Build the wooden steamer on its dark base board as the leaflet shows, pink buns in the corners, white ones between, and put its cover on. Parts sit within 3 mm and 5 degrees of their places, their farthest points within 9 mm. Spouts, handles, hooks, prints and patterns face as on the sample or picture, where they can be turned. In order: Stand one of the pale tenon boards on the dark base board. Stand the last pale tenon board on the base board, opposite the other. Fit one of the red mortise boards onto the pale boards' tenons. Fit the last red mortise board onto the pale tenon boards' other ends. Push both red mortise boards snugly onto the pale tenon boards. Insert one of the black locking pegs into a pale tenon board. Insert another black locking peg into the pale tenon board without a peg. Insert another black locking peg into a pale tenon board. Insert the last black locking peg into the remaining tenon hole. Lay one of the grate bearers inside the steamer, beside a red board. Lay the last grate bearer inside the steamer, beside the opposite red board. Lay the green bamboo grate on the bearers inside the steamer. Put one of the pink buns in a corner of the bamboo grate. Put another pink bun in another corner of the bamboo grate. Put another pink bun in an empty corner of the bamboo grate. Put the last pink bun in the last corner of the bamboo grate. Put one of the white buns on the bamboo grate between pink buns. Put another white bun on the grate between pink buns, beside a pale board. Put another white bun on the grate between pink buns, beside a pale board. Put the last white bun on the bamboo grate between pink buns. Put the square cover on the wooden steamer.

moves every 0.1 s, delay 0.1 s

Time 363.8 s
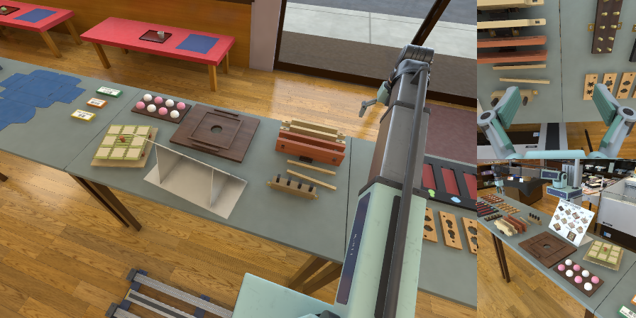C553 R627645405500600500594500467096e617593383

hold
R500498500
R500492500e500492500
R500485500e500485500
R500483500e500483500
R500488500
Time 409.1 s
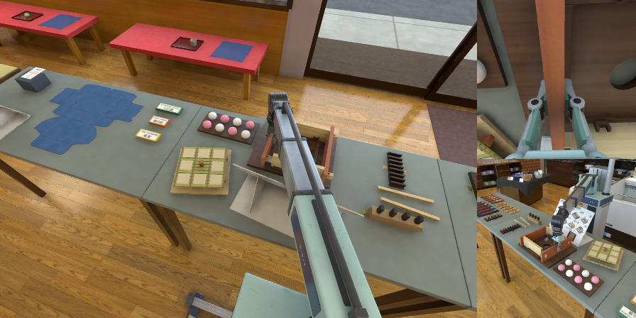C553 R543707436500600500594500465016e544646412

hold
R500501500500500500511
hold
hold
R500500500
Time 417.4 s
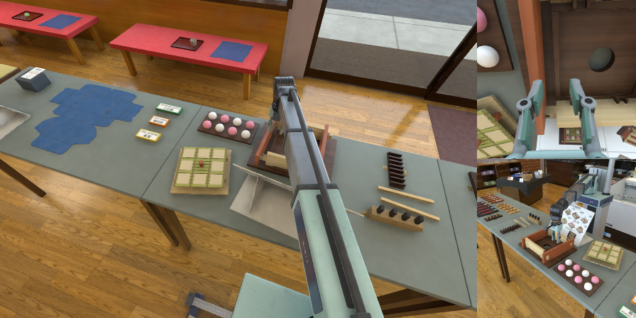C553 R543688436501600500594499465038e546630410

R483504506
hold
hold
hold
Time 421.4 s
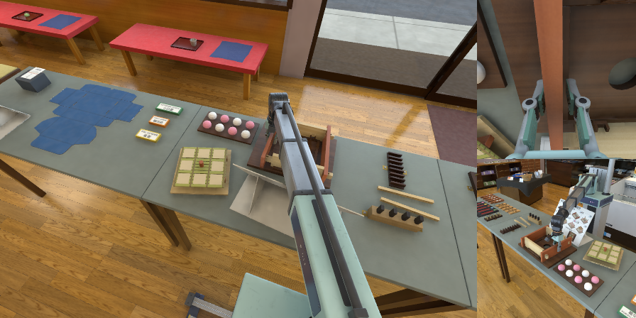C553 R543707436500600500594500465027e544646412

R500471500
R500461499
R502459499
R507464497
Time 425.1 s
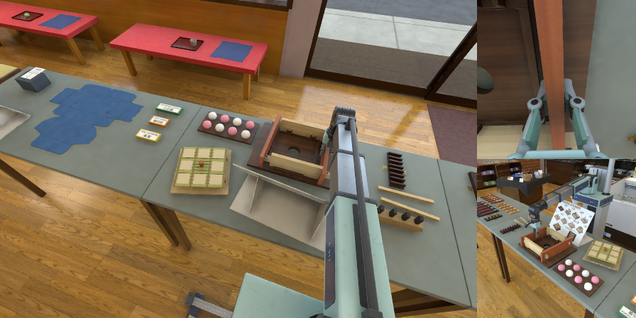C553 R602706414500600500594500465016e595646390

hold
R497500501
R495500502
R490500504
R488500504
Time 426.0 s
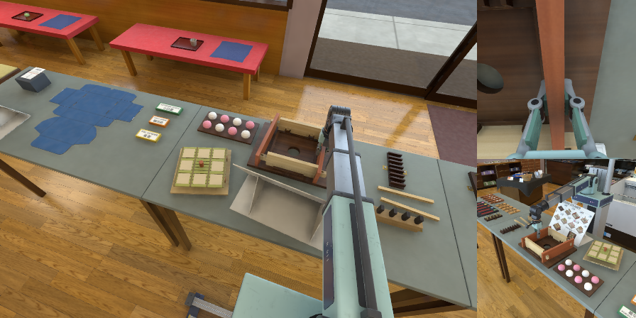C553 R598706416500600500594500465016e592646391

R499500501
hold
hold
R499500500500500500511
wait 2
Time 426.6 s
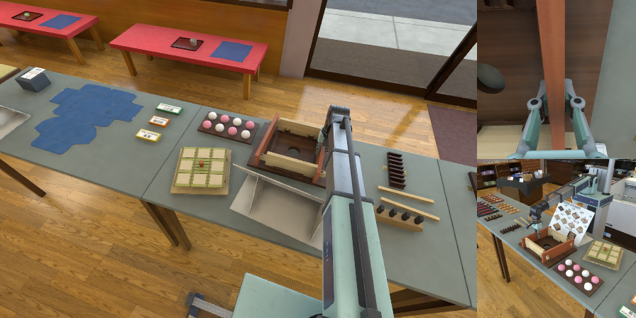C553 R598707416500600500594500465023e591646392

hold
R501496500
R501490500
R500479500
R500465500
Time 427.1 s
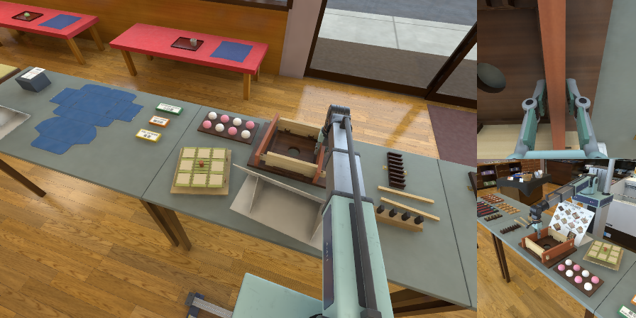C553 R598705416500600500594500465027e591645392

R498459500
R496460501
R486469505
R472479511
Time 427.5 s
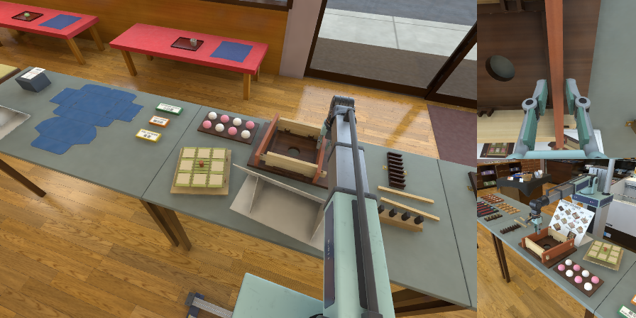C553 R597694416500600500594500465027e591635392

R454488517500500500511
R439493523
R429496526
R424498528
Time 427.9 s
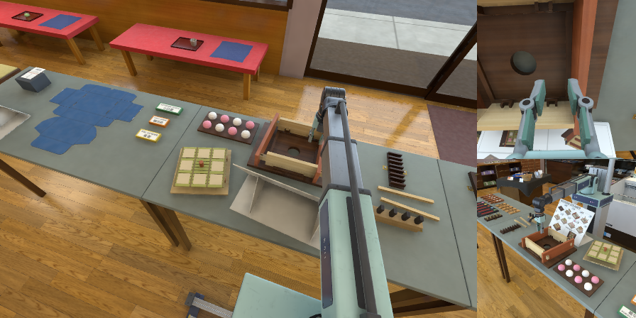C553 R585688420500600500594500465037e580630396

R422499528
R421500529
R425501527
R431502525
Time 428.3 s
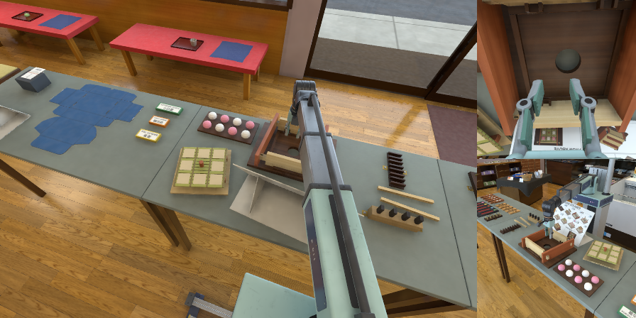C553 R561688430501600500594500465038e559630405

R444504520
R460505514
R476505508
R489503504
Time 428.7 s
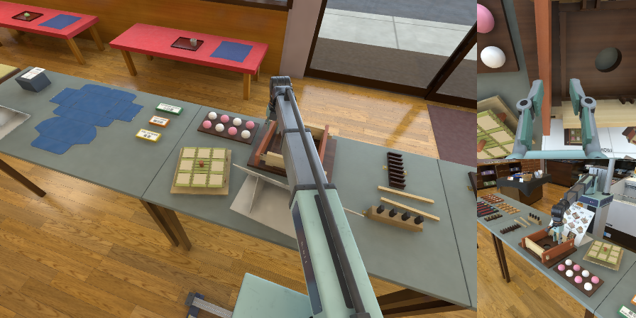C553 R540689437501600500594499465038e540631413

hold
hold
hold
hold
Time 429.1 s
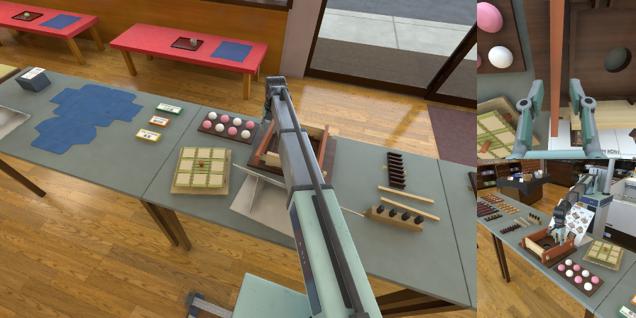C553 R538689438500600500594500465038e539631413

R500504500
R499510500
R499521500
R499531500
R500537500
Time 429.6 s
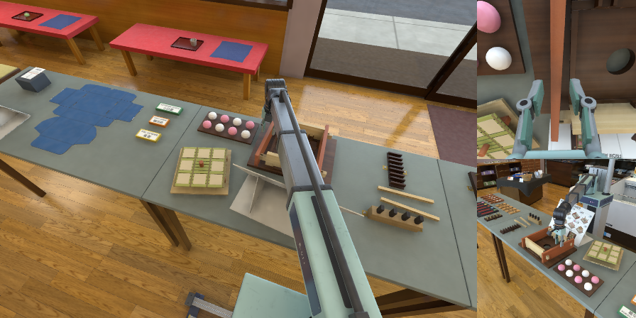C553 R538693438500600500594500465038e539634413

R500537500
R500529500
R500521500
hold
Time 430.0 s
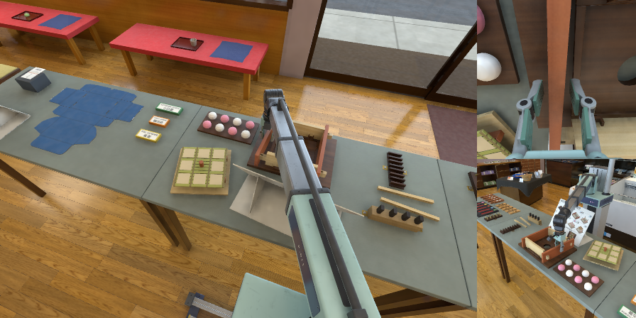C553 R538704438500600500594500465038e539644413

hold
R500502500
R500501500500500500462
hold
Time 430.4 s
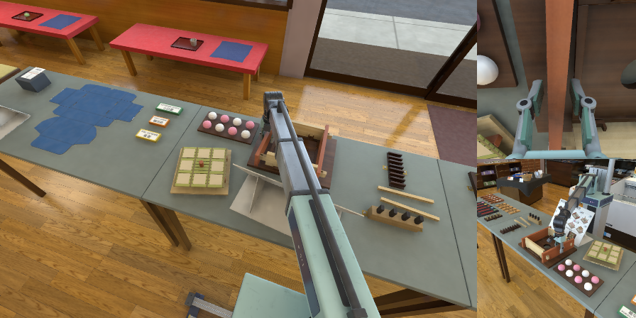C553 R538706438500600500594500465038e539646413

hold
hold
hold
hold
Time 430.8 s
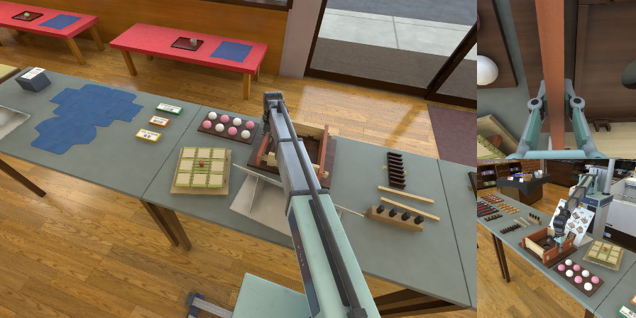C553 R538707438500600500594500465016e539646413

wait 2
R503500499
R506500498
R510500496
R513500495
R512500496
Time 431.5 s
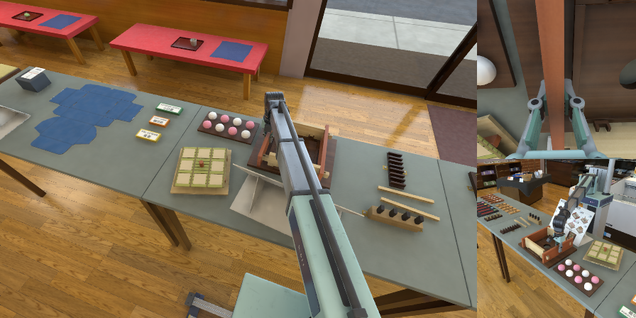C553 R539707438500600500594500465016e540646413

R510500497
R507500498
hold
hold
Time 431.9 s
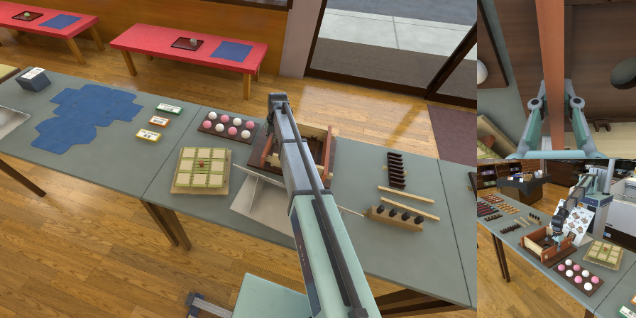C553 R542707436500600500593500465016e543646412

hold
R501500500500499500511
hold
hold
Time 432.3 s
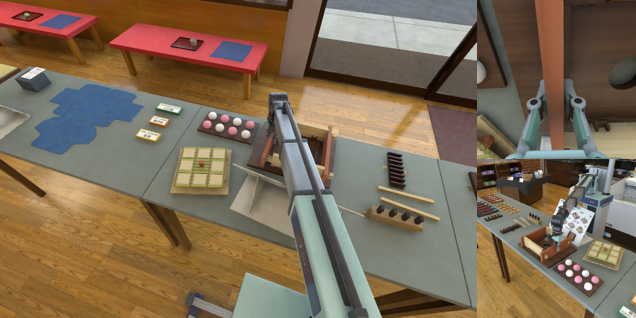C553 R543707436500600500594500465024e544646411

hold
R499496500
R499490500
R499478500
R500465500
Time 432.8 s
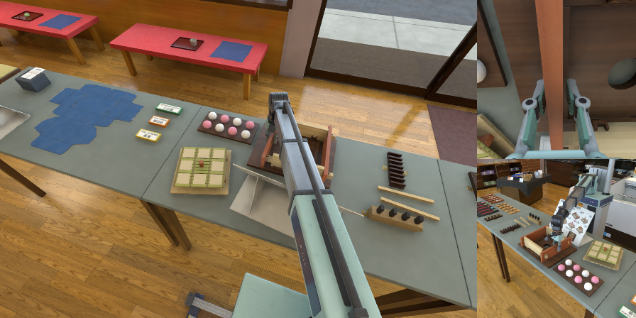C553 R543705436500600500594500465027e544645411

R502458499
R504460498
R514469494
R529479490
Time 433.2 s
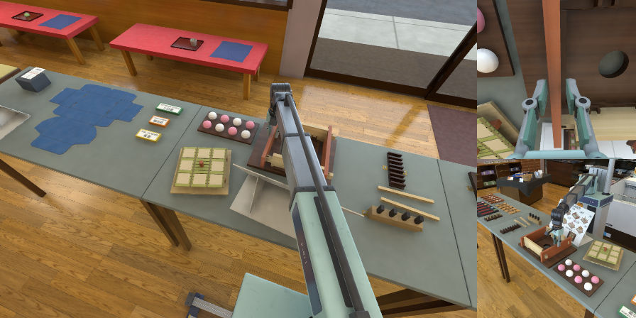C553 R543694436500600500594500465027e544635411

R547487483500500500511
R562493478
R572496474
R577498472
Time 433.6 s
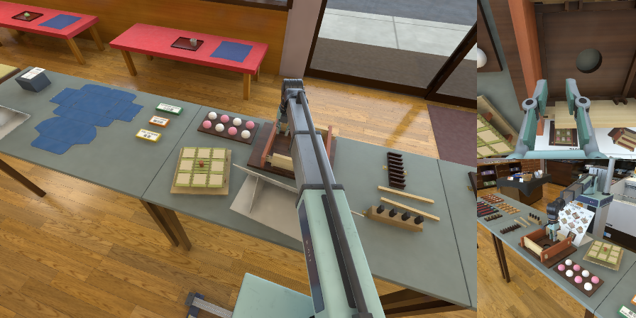C553 R555688432500600501594500465027e555630406

R579499471
R579500470
R575502472
R569503474
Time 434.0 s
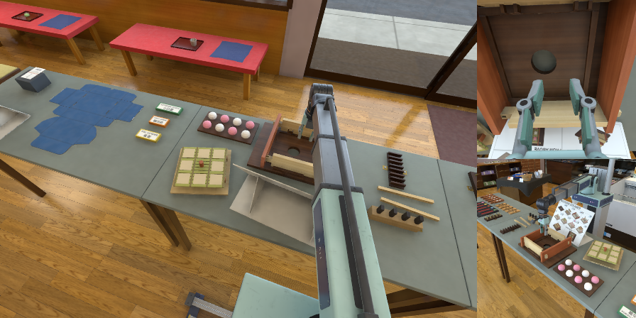C553 R581688422499600501594501465038e577630397

R556504480
R540504485
R524504491
hold
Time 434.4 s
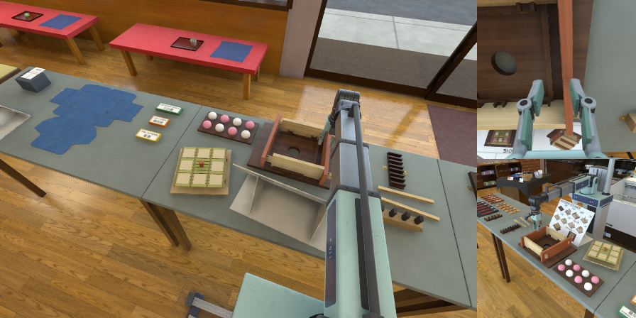C553 R601689414499600501594501465038e595631390

hold
hold
hold
R500505500
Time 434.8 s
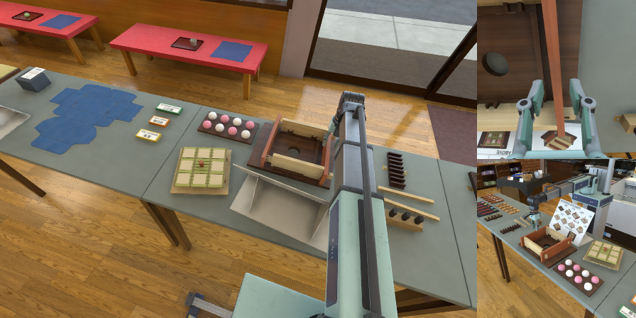C553 R603689414500600501594500465038e596631389

R500511500
R500522500
R500531500
R500536500
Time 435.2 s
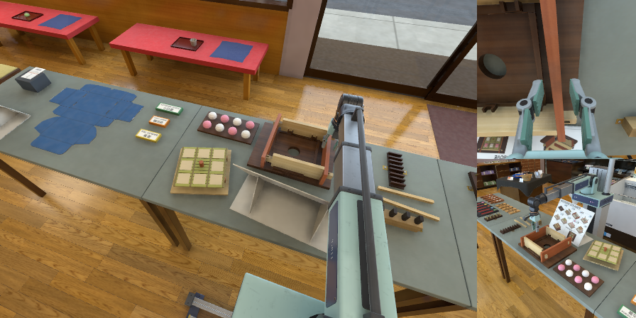C553 R603694414500600501594500465038e596634390

R500536501
R500529500
R500521500
hold
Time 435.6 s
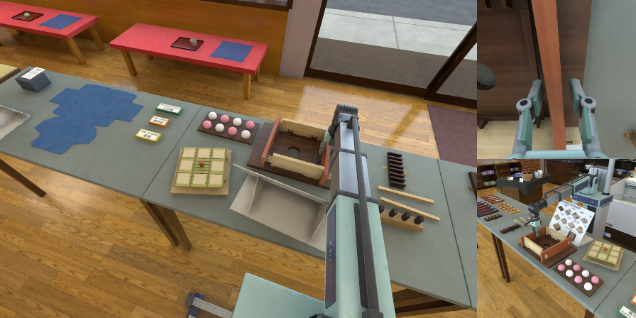C553 R603704414500600500594500465038e596643390

R500505500
hold
R500500500500500500462
R500500500
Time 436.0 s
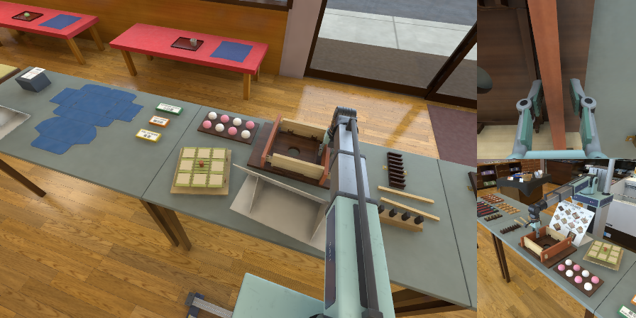C553 R603706414500600500594500465038e596646390

hold
hold
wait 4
R497500501
R494500502
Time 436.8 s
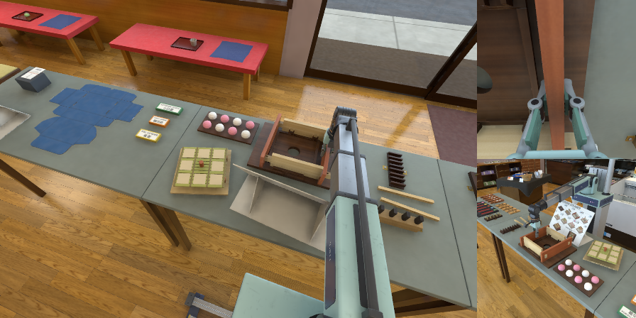C553 R603706414500600500594500466016e596646390

R489500504
R486500505
R486500505
R489500504
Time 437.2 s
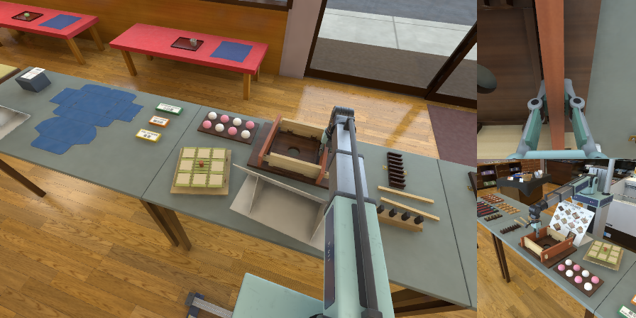C553 R600706415500600500594500465016e593646391

R493500503
hold
hold
hold
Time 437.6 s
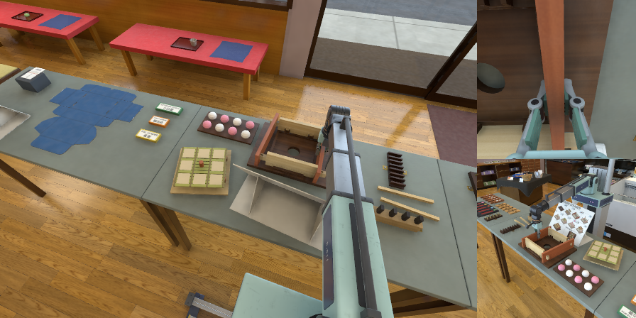C553 R598706416500600500594500465016e591646392

R500500500500501500511
hold
hold
hold
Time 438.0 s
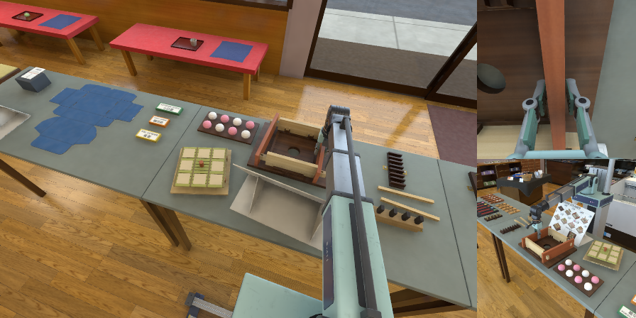C553 R598706416500600500594500465027e591646392

R500499500
R500494500
R500485500
R500471500
R500460500
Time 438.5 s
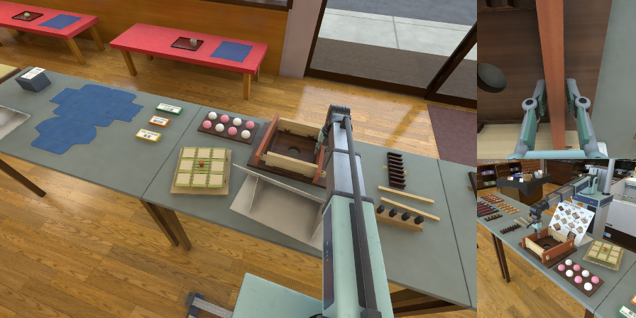C553 R598705416500600500594500465027e591644392

R497459501
R492464503
R479475508
R463483513500499500511
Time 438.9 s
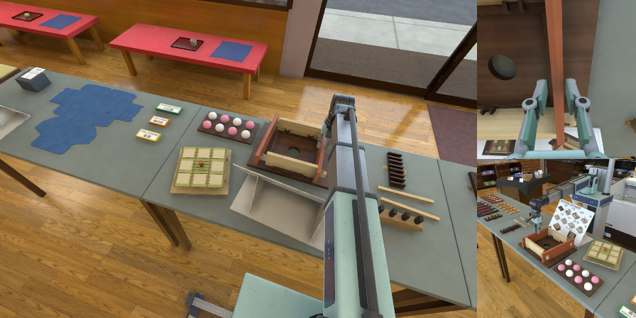C553 R596691416500600501594500465027e589632392

R445491520
R433495524500500500500
R425497527
R422499528
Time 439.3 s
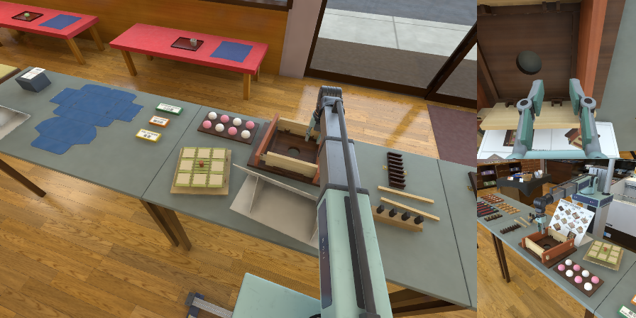C553 R582688422500600500594500465038e578630397

R422500529
R423501528
R428502526
R437502523
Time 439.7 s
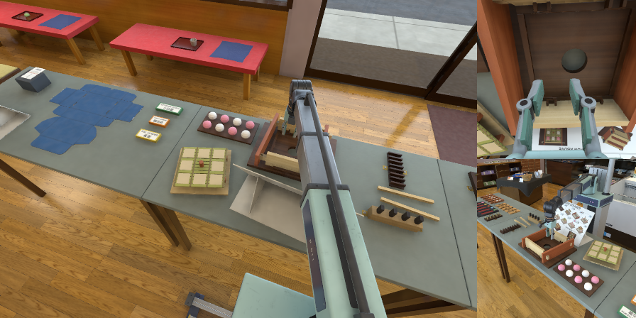C553 R557688431500600500594500465038e556630406

R453504517
R468505512
R483504506
hold
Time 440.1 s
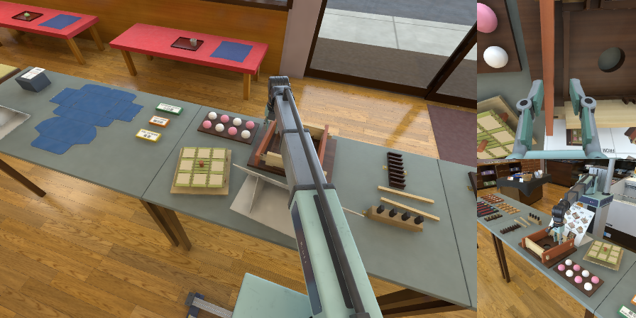C553 R540689437500600500594500465038e541631412

hold
R499500500
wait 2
R500504500
R500510500
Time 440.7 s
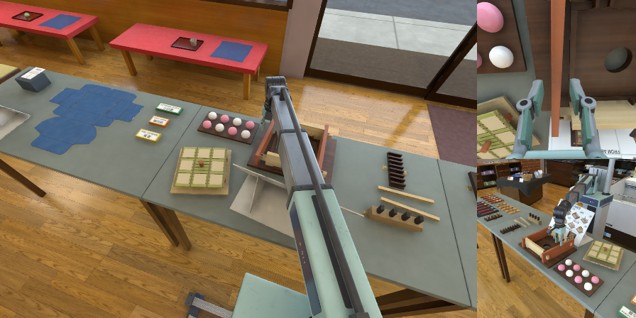C553 R538689438500600500594500465038e539631413

R500522500
R500531500
R500537500
R500536500
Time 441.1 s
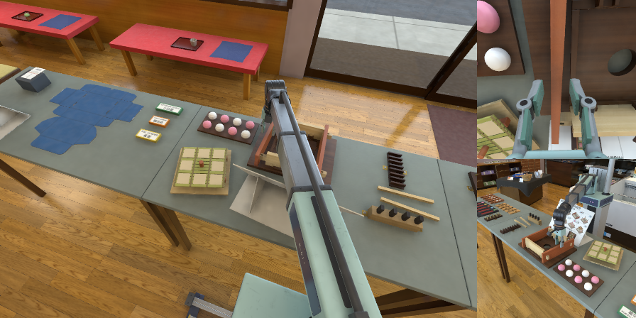C553 R538695438500600500594500465038e539636413

R500529500
R500521500
hold
R500505500
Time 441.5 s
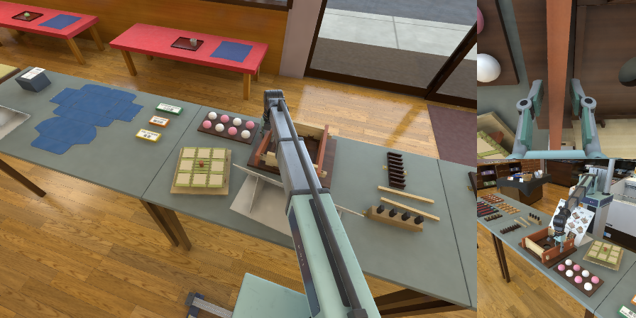C553 R538705438500600500594500465038e539645413

hold
R500501500500500500462
hold
hold
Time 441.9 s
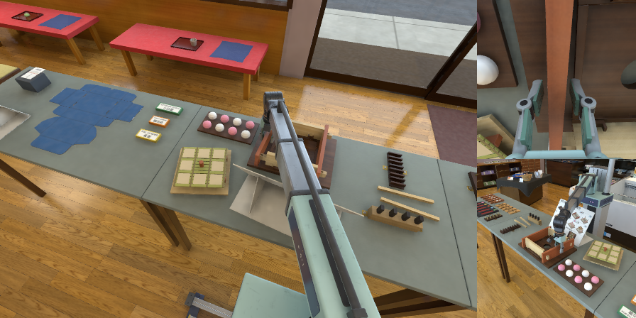C553 R538706438500600500594500465038e539646413

hold
hold
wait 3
R503500499
R506500498
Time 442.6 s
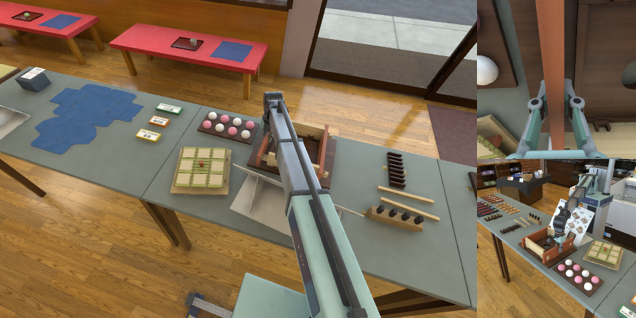C553 R538707438500600500594500465016e539646413

R510500496
R513500495
R512500496
R510500497
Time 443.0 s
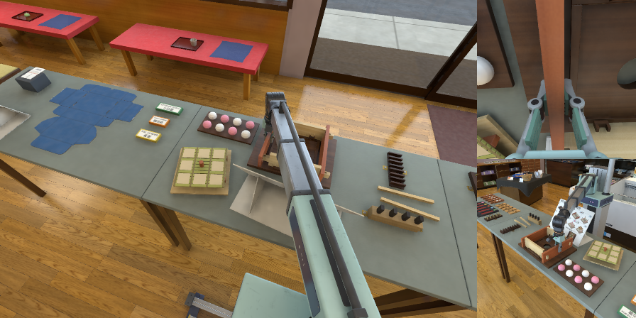C553 R541707437500600500594500465016e542646412

R506500498
hold
hold
hold
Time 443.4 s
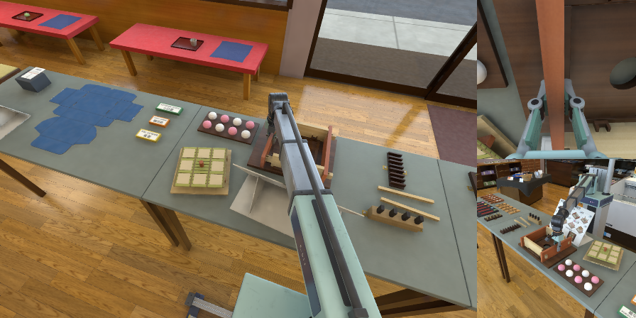C553 R542707436500600500593500464016e543646411

R501500500500499500511
hold
hold
hold
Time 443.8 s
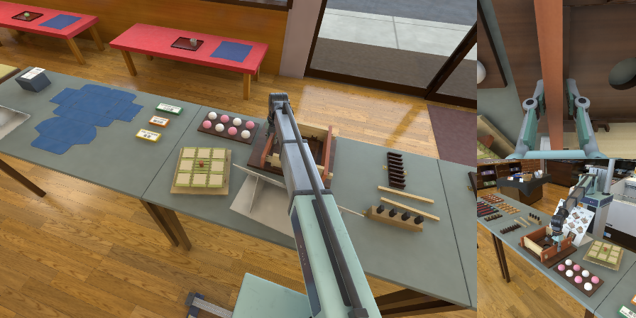C553 R543707436500600500594500465027e544646411

R499498500
R500493500
R500485500
R500472500
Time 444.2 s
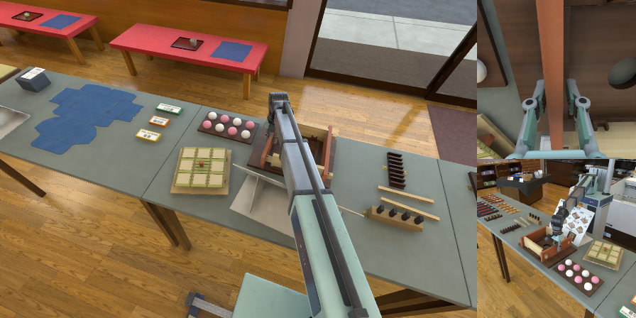C553 R543705436500600500594500465027e544646411

R500460500
R502458499
R508464497
R522475492
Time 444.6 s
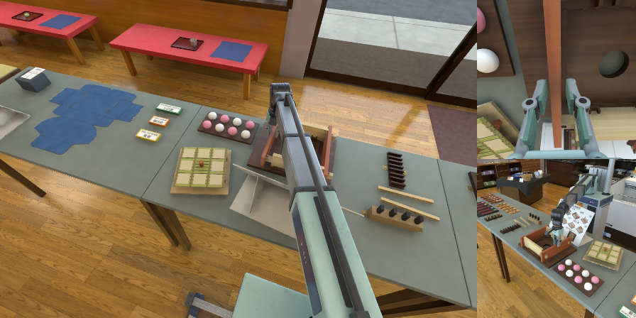C553 R543694436500600501594500465027e544636411

R538484486499500500511
R555490480
R568494475
R575497472
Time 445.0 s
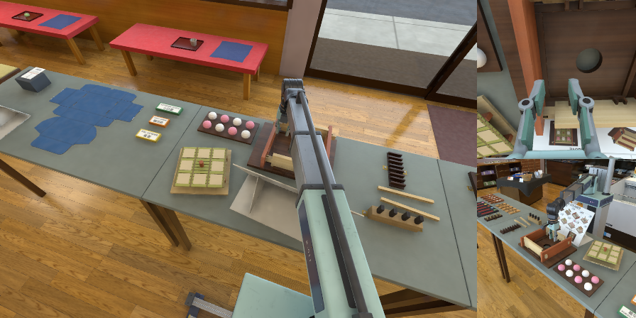C553 R555688432500600500594500465037e553630408

R578499471
R578500471
R577501472
R572502473
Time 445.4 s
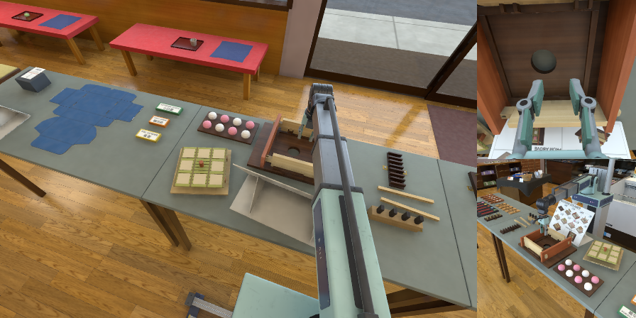C553 R580688422499600500594501465038e574630399

R564503476
R548504482
R532505488
R517504494
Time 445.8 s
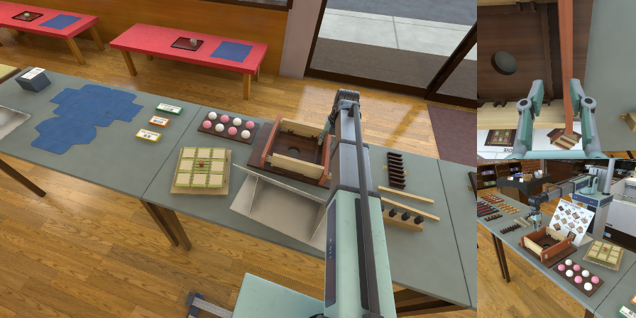C553 R600689415499600500594501465038e592630391

hold
hold
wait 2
R500504500
R500510500
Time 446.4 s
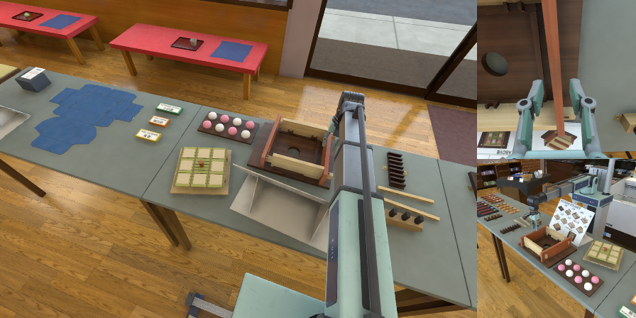C553 R603690414500600500594500465038e596631390

R500521500
R500531500
R500537500
R500536500
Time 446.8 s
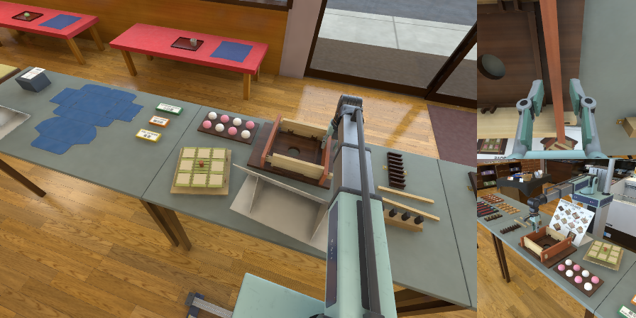C553 R603695414500600500594500465038e596636390

R500529500
R500520500
R500512500
hold
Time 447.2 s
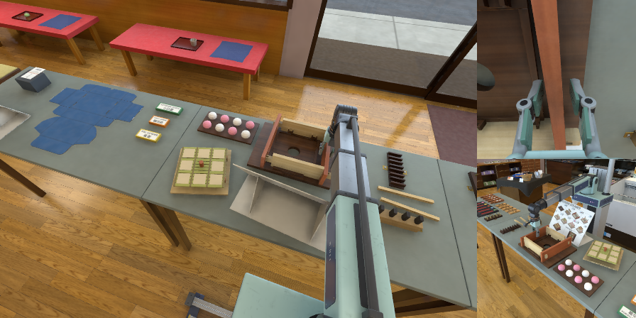C553 R603706414500600500594500465038e596646390

hold
hold
R500500500500500500462
hold
hold
